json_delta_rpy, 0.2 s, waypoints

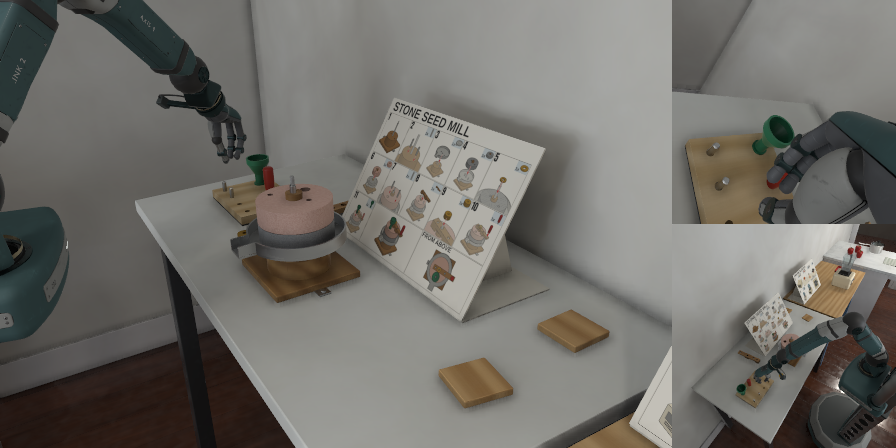R 456 483 139, 1 1 -100, 65 76 1, 14, tips 16 33 123, 24 62 125, 6 63 125. Base. Camera 365 -887 579, 21 88 -42, 97 -25 -5

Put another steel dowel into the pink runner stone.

{"arm": {"position": {"x": -6.3, "y": 35.9, "z": -22.2}, "rotation": {"roll": -0.4, "pitch": 0.4, "yaw": 2.0}, "grip": 0.21, "thumb": {"thumb_x": -0.9, "thumb_y": -4.3, "thumb_z": 0.6}, "index": {"index_x": 0.0, "index_y": 3.1, "index_z": 0.5}, "middle": {"middle_x": 0.0, "middle_y": 2.5, "middle_z": 0.5}}}
